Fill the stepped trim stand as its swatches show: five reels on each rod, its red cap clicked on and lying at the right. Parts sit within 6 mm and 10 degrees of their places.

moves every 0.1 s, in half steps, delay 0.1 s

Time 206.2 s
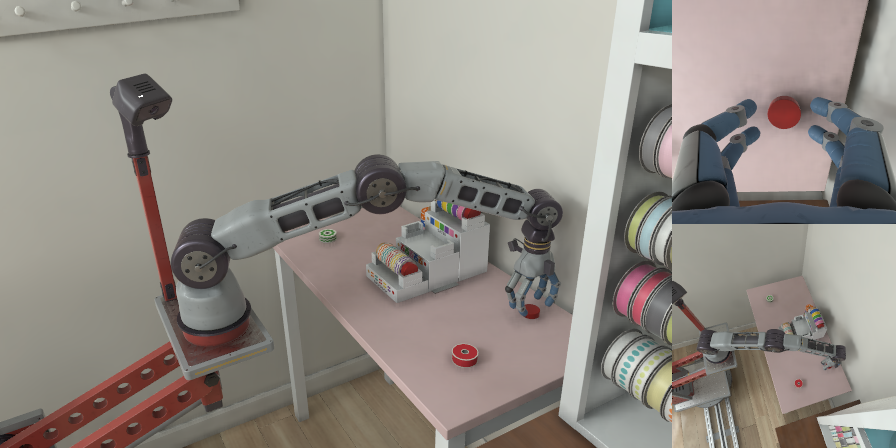C526 R611705549499600500589501545060t518462646i518538646m482538646r482462646e521618542

hold
R500512500t500501500i500498500m500498500r500502500
R500524500t500505500i500495500m500495500r500505500
R500526500t500508500i500492500m500492500r500509500
R500516500t500511500i500489500m500489500r500511500
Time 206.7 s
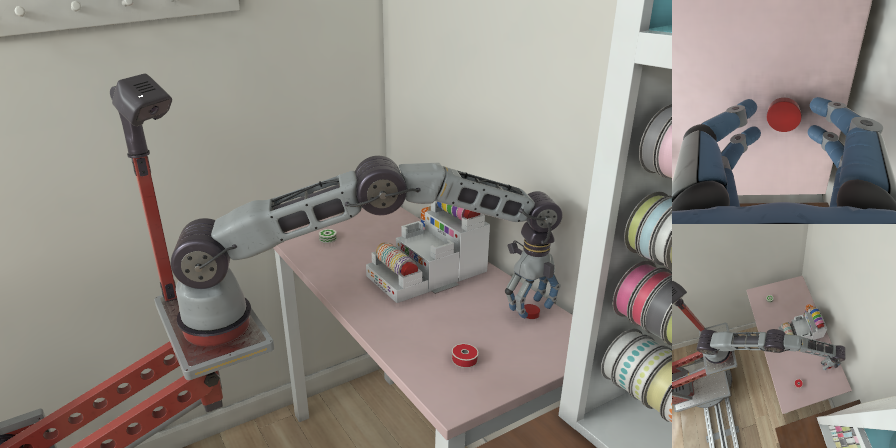C526 R611708549499600500589501545057t518463646i518536646m482536646r482463646e521619542

Rt500511500i500488500m500488500r500512500
Rt500511500i500488500m500489500r500512500
Ri500492500m500492500r500508500
R500498500t500507498i500490497m500489497r500510497
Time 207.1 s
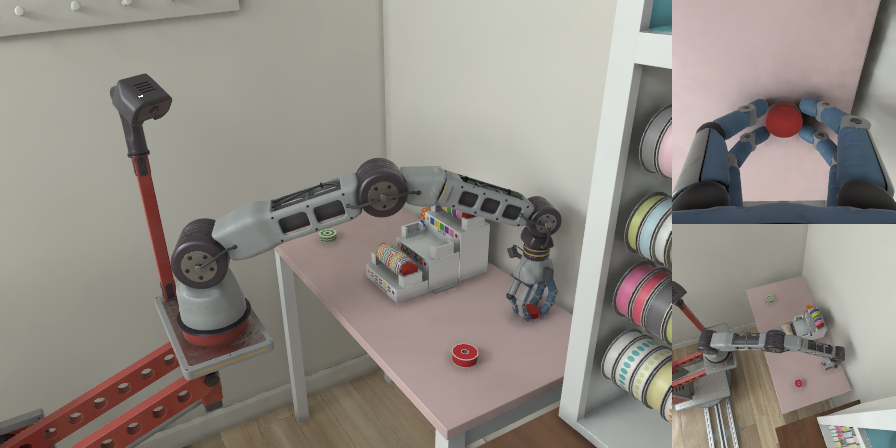C526 R611710549499600500589501545031t518477646i518524646m482524646r482476646e521620542

R500482500t500516494i500476490m500475490r500524490
R498460502t500525488i500463480m500463480r500537480
R496428506t500526487i500463479m500463479r500538479
R495404510i500465481m500465481
